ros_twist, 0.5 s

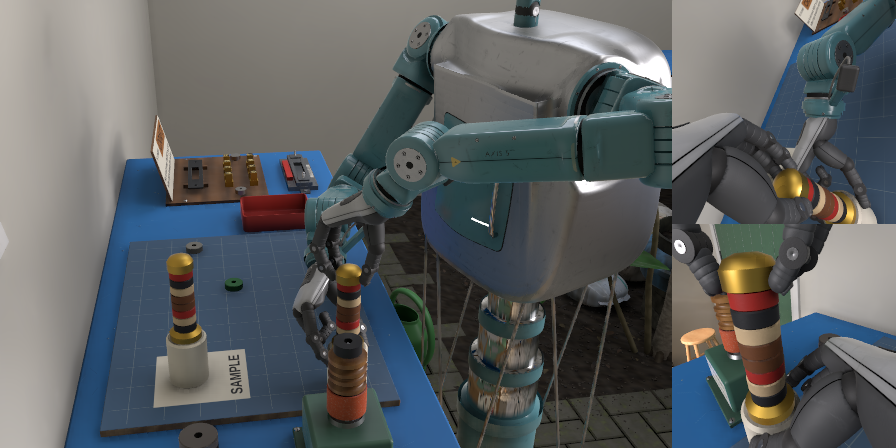R 451 157 78, -20 68 -70, 96 29 1, 34, tips 17 14 124, 17 79 125, 7 45 63. L 448 164 207, 0 1 -100, -50 86 1, 28, tips 18 -26 124, 23 -68 125, 6 -69 125. Base. Camera 868 946 696, -41 -81 -42, -89 45 1

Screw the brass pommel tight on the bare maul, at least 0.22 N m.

right_twist: {linear: {x: 0.000, y: 0.000, z: 0.000}, angular: {x: 0.00, y: 0.00, z: 0.00}}
right_gripper: {position: 0.019}
right_thumb: {thumb_x: 0.000, thumb_y: 0.000, thumb_z: 0.000}
right_index: {index_x: 0.000, index_y: 0.000, index_z: 0.000}
right_middle: {middle_x: 0.000, middle_y: 0.000, middle_z: 0.000}
left_twist: {linear: {x: 0.002, y: 0.001, z: 0.001}, angular: {x: -0.01, y: 0.00, z: -1.66}}
left_gripper: {position: 0.013}
left_thumb: {thumb_x: 0.000, thumb_y: -0.010, thumb_z: -0.006}
left_index: {index_x: 0.000, index_y: 0.003, index_z: -0.001}
left_middle: {middle_x: 0.000, middle_y: 0.004, middle_z: -0.003}
cmd_vel: {linear: {x: 0.000, y: 0.000}, angular: {z: 0.000}}
